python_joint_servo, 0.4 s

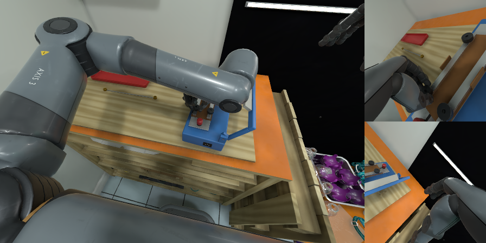R joints 47 92 -10 117 96 -84 28, 522 -303 320, 0 0 -100, 97 26 0, 96, tips 17 -13 122, 29 106 123, 6 107 125, -18 107 121. L joints 93 40 -81 119 83 -115 158, 478 31 109, -1 0 -100, -45 -89 0, 15, tips 16 -31 123, 25 -63 125, 6 -62 125, -13 -42 57. Torso joints 594. Base. Camera 123 14 481, 59 12 -80, 19 -98 0
right.servo_j([0.818, 1.608, -0.171, 2.050, 1.669, -1.474, 0.485])
right.gripper.move(0.096)
right.move_thumb(0.017, -0.013, 0.122)
right.move_index(0.029, 0.106, 0.123)
right.move_middle(0.006, 0.107, 0.125)
right.move_ring(-0.018, 0.107, 0.121)
left.servo_j([1.630, 0.698, -1.413, 2.072, 1.449, -2.013, 2.760])
left.gripper.move(0.015)
left.move_thumb(0.016, -0.031, 0.123)
left.move_index(0.025, -0.063, 0.125)
left.move_middle(0.006, -0.062, 0.125)
left.move_ring(-0.013, -0.042, 0.057)
torso.move(0.594)
base.move(0.000, 0.000, 0.000)

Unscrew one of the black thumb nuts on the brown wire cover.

right.servo_j([0.815, 1.609, -0.170, 2.053, 1.669, -1.472, 0.486])
right.move_index(0.029, 0.106, 0.124)
left.servo_j([1.756, 0.770, -1.537, 2.158, 1.420, -1.841, 2.620])
left.gripper.move(0.021)
left.move_thumb(0.016, -0.027, 0.123)
left.move_index(0.025, -0.067, 0.124)
left.move_middle(0.006, -0.065, 0.124)
left.move_ring(-0.013, -0.041, 0.057)
torso.move(0.595)
